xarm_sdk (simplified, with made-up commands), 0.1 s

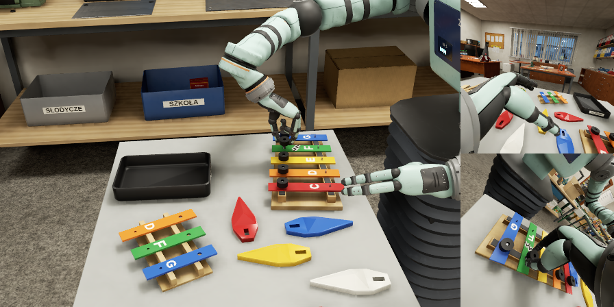R 481 25 858, 0 0 -100, -90 44 0, 9, tips 13 24 105, 13 53 106, 5 37 53. L 417 358 964, 58 -65 -49, -81 -51 -29, 81, tips 13 10 103, 18 -89 104, 3 -89 105. Camera 669 954 1395, -6 -85 -52, -100 9 -4
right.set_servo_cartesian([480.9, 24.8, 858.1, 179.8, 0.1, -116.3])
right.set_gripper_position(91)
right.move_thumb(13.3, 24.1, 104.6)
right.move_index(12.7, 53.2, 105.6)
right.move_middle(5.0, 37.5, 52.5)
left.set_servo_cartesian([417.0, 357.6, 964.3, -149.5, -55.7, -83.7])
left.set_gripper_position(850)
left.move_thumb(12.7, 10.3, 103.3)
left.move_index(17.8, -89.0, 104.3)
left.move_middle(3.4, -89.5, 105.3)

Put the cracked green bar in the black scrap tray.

right.set_servo_cartesian([481.2, 25.0, 861.2, 179.8, 0.0, -116.3])
right.set_gripper_position(0)
right.move_thumb(13.3, 32.4, 102.5)
right.move_index(13.9, 44.4, 103.2)
right.move_middle(5.0, 37.0, 53.2)
left.set_servo_cartesian([417.1, 357.5, 964.3, -149.4, -55.6, -83.7])
